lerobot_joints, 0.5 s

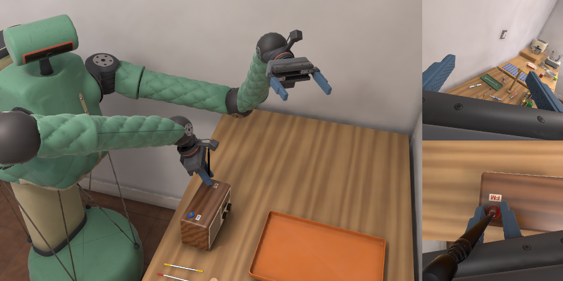R joints 134 27 -126 123 -89 48 69, 676 5 144, 39 18 -90, 41 -91 0, 25. L joints 79 21 -32 92 -122 58 14, 937 33 535, 72 -69 -7, -68 -73 7, 110. Torso joints 485. Base. Camera 1189 -929 1171, -37 68 -63, 88 47 0
{"right_j1.pos": 133.6, "right_j2.pos": 26.6, "right_j3.pos": -125.7, "right_j4.pos": 122.8, "right_j5.pos": -88.9, "right_j6.pos": 48.4, "right_j7.pos": 68.6, "right_grip.pos": 22, "left_j1.pos": 78.5, "left_j2.pos": 20.5, "left_j3.pos": -31.6, "left_j4.pos": 91.9, "left_j5.pos": -122.2, "left_j6.pos": 58.5, "left_j7.pos": 13.6, "left_grip.pos": 100, "t1.pos": 484.6, "forward.pos": 0.0, "left.pos": 0.0, "turn_left.pos": 0.0}

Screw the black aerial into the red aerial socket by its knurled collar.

{"right_j1.pos": 123.0, "right_j2.pos": 35.9, "right_j3.pos": -116.3, "right_j4.pos": 118.9, "right_j5.pos": -72.3, "right_j6.pos": 47.3, "right_j7.pos": 6.7, "right_grip.pos": 22, "left_j1.pos": 78.6, "left_j2.pos": 20.5, "left_j3.pos": -31.6, "left_j4.pos": 91.9, "left_j5.pos": -122.2, "left_j6.pos": 58.5, "left_j7.pos": 13.6, "left_grip.pos": 100, "t1.pos": 484.2, "forward.pos": 0.0, "left.pos": 0.0, "turn_left.pos": 0.0}
